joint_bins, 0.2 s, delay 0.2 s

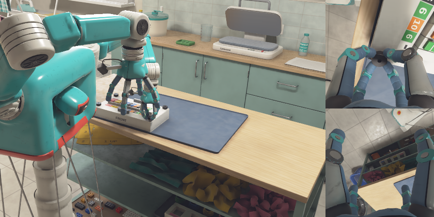R joints 129 58 -96 102 -51 87 154, 391 -150 367, 0 0 -100, 0 100 0, 126, tips 0 -73 123, 72 0 123, 0 72 123, -72 0 123. L joints 76 93 -95 137 -99 64 -161, 298 358 78, 0 0 -100, -74 67 0, 21, tips 0 17 123, 17 0 122, 0 -17 122, -17 0 122. Torso joints 450. Base. Camera 695 -1026 756, -22 89 -40, 97 25 4

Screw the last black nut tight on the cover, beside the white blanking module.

129 128 129 126 129 130 127 255 128 128 128 128 128 128 128 128 128 128 128 128 139 128 119 129 131 127 209 69 128 132 128 133 128 128 128 124 128 124 128 128 125 128 128 128
